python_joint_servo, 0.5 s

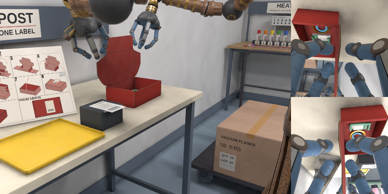R joints 48 56 -71 87 77 -88 -99, 746 -192 1091, 2 47 -88, -66 67 34, 39, tips 0 -29 179, 29 0 179, 0 29 179, -29 0 179. L joints 50 59 -77 91 80 -83 -94, 736 176 1091, 4 -47 -88, 63 70 -34, 37, tips 0 28 179, 28 0 179, 0 -29 179, -29 0 179. Torso joints 533. Base. Camera -103 1083 1264, 52 -80 -29, -84 -54 0
right.servo_j([0.831, 0.972, -1.243, 1.523, 1.342, -1.540, -1.731])
right.gripper.move(0.039)
right.move_thumb(0.000, -0.029, 0.179)
right.move_index(0.029, 0.000, 0.179)
right.move_middle(0.000, 0.029, 0.179)
right.move_ring(-0.029, 0.000, 0.179)
left.servo_j([0.866, 1.025, -1.350, 1.581, 1.391, -1.449, -1.633])
left.gripper.move(0.037)
left.move_thumb(0.000, 0.028, 0.179)
left.move_index(0.028, 0.000, 0.179)
left.move_middle(0.000, -0.029, 0.179)
left.move_ring(-0.029, 0.000, 0.179)
torso.move(0.533)
base.move(0.000, 0.000, 0.000)

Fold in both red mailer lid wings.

right.servo_j([0.800, 0.920, -1.286, 1.471, 1.302, -1.467, -1.761])
right.gripper.move(0.026)
right.move_thumb(0.000, -0.026, 0.179)
right.move_index(0.027, 0.000, 0.179)
right.move_middle(0.000, 0.027, 0.179)
right.move_ring(-0.027, 0.000, 0.179)
left.servo_j([0.827, 0.970, -1.392, 1.530, 1.334, -1.381, -1.650])
left.gripper.move(0.034)
left.move_thumb(0.000, 0.027, 0.179)
left.move_index(0.026, 0.000, 0.179)
left.move_middle(0.000, -0.027, 0.179)
left.move_ring(-0.027, 0.000, 0.179)
torso.move(0.532)
